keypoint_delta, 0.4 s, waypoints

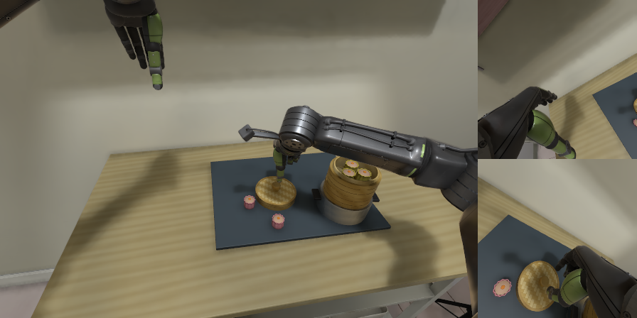R 110 414 486, 1 100 -1, 9 1 100, 22, tips 15 21 124, 15 72 126, 6 44 74, -10 40 66, -22 39 60. L -149 130 435, 0 100 0, 26 0 -96, 96, tips 15 12 123, 21 -106 124, 4 -106 125, -13 -107 122, -28 -104 102. Base. Camera 518, 0 61 79, 100 0 0

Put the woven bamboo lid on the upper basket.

R500533499497501501497501501t500500500i500500500m500500500r500500500l500500500 L500500500 B500500500
